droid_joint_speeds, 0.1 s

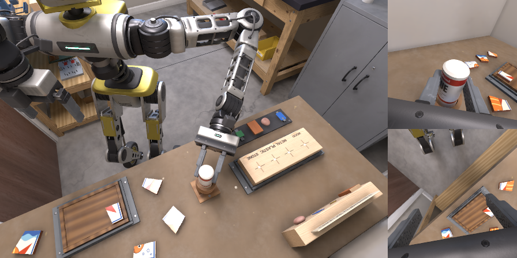R joints 119 10 -86 94 -61 96 -93, 340 31 243, 0 0 -100, 0 100 0, 110. L joints 92 115 -112 127 108 0 149, 409 402 114, 93 -24 -28, -25 -97 0, 37. Torso joints 391. Base. Camera 591 395 613, -54 -7 -84, -10 99 -1

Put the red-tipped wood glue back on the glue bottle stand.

[0.00, 0.00, 0.00, 0.00, 0.00, 0.00, 0.00, 0.00, 0.05, -0.01, -0.07, 0.00, -0.02, 0.04, -0.02, 0.52, 0.000, 0.000, 0.000, 0.00]
